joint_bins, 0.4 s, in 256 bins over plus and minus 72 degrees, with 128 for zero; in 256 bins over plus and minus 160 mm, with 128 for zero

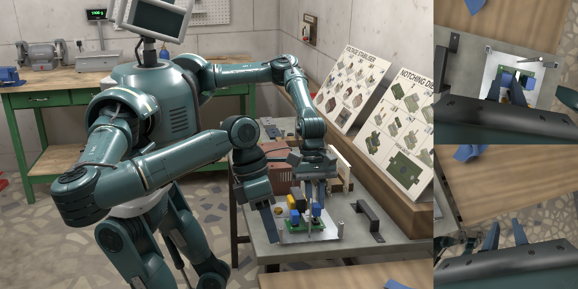R joints 79 74 -68 119 -104 92 22, 444 -354 1051, 33 -11 -94, 31 -93 21, 27. L joints 97 16 -112 87 -83 53 3, 498 -22 928, 12 -28 -95, -92 -40 0, 20. Torso joints 420. Base. Camera 576 -1027 1524, -31 87 -38, 95 32 -4

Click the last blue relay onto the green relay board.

128 128 128 128 128 128 128 63 127 128 128 128 127 127 128 25 128 128 128 128
